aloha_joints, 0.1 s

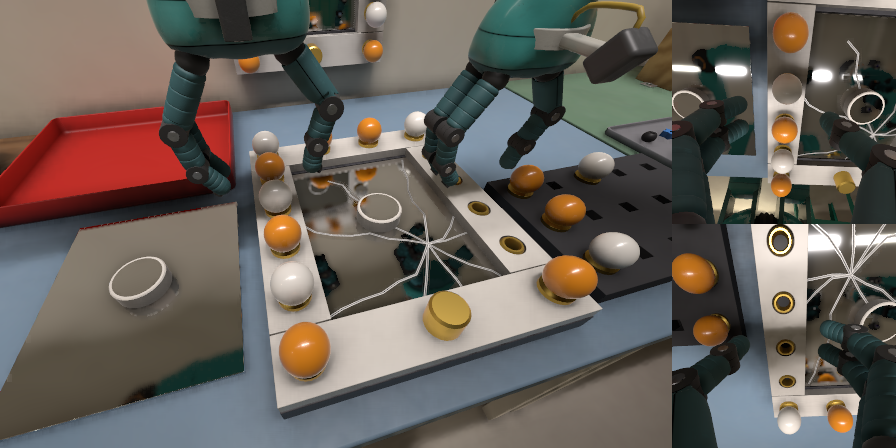R joints 62 59 -54 113 -106 92 148, 415 -202 75, 0 0 -100, -11 99 0, 61, tips 0 -39 146, 12 39 146, -12 39 147. L joints 91 36 -78 103 -96 83 2, 406 14 101, 0 0 -100, 10 -99 0, 64, tips 0 41 146, 12 -40 147, -12 -40 147. Torso joints 470. Base. Head -9 46. Camera 187 -13 242, 69 -11 -72, -16 -99 0
[1.590, 0.628, -1.368, 1.796, -1.676, 1.455, 0.032, 0.50, 0.000, 0.041, 0.146, 0.012, -0.040, 0.147, -0.012, -0.040, 0.147, 1.087, 1.023, -0.941, 1.980, -1.845, 1.613, 2.579, 0.48, 0.000, -0.039, 0.146, 0.012, 0.039, 0.146, -0.012, 0.039, 0.147, 0.470, 0.000, 0.000, 0.000, -0.160, 0.799]

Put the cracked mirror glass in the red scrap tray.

[1.590, 0.628, -1.368, 1.795, -1.676, 1.455, 0.032, 0.51, 0.000, 0.041, 0.146, 0.012, -0.040, 0.147, -0.012, -0.040, 0.147, 1.084, 1.022, -0.943, 1.979, -1.849, 1.609, 2.577, 0.49, 0.000, -0.040, 0.146, 0.012, 0.039, 0.146, -0.012, 0.039, 0.147, 0.470, 0.000, 0.000, 0.000, -0.160, 0.798]
